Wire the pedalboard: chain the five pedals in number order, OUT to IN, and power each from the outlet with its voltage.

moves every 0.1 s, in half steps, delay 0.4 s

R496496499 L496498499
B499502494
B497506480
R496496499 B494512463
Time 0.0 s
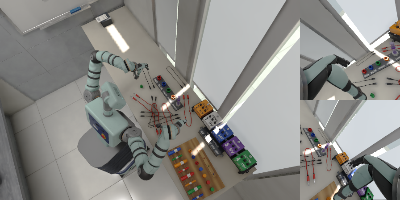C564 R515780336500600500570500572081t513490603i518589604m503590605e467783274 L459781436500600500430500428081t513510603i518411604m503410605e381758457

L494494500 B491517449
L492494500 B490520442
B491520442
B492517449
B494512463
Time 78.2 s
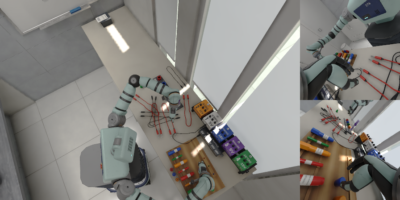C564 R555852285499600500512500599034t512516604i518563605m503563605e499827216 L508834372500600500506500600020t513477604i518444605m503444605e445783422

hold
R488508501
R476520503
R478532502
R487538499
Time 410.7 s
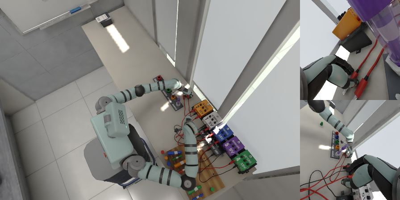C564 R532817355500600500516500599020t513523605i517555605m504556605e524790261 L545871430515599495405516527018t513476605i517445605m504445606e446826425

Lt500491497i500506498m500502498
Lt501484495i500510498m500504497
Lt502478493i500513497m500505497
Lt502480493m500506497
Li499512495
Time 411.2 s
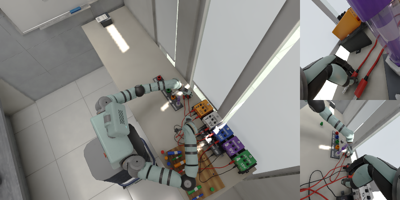C564 R532818355500600500516500599020t513523605i517555605m504556605e524791261 L545871430515599495405516527011t513473605i517447605m504452606e446826425

hold
L496500501
L497490505
L495478512500496500500
L493474527501492502500
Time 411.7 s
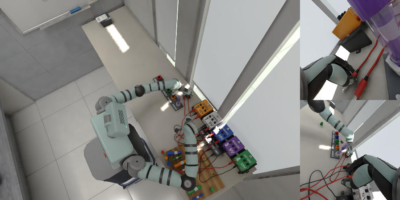C564 R532818355500600500516500599020t513523605i517555605m504556605e524791261 L545871430515599495405516527008t513471605i518449606m503452605e446826425

L486478541501488504500
L479482553501484504500
L473486561501482504500
L467492563502480506500
L463496562502478508500
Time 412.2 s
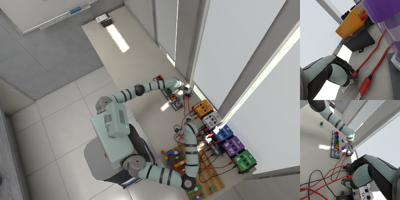C564 R532818355500600500516500599020t513523605i517555605m504556605e524791261 L545868434515599496404515524008t513471605i518449605m503452605e446824426

L459498561503476510500
L460496559501474510500
L463498556501476510500e488484518
L468498548500480508500
L473498537500486506500
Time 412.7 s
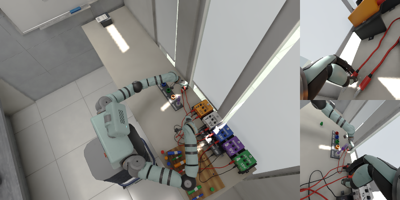C564 R532818355500600500516500599020t513523605i517555605m504556605e524791261 L538866450510600499401510507008t513471605i518449605m503452605e441822433

L480500524499490504500
L487500512
L492498502501498502500
hold
hold
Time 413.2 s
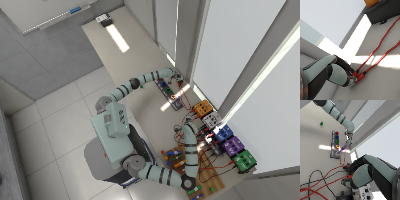C564 R532818355500600500516500599020t513523605i517555605m504556605e524791261 L529866465502600500401502487008t513471605i518449605m503452605e436820438

L489472511504486491500
L479448522508472483500
L475432521509472479500
L475424515510480476500
L479414508514488475500
